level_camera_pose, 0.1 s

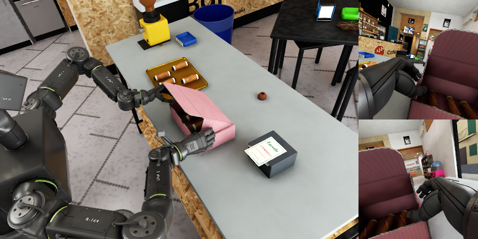R -10 711 638, 29 45 84, 93 -33 -15, 45, tips 13 11 105, 18 71 104, 3 66 105, -11 65 102, -24 67 92. L -111 710 842, 85 46 -26, -44 33 -84, 22, tips 13 -23 105, 17 -57 103, 3 -56 106, -11 -56 102, -24 -57 91. Base. Camera 812, -9 70 71, 99 13 0
R498678410529545584593467485045t500500500i500500500m500500500r500500500l500500500 L472677460585546474456533416022t500500500i500500500m500500500r500500500l500500500 B500500500

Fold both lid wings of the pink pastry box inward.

R498678409529545584593467485042i500495502m500501500r500501500l501502499 L472678460585546474456533416019i500504499r500501500l501500500
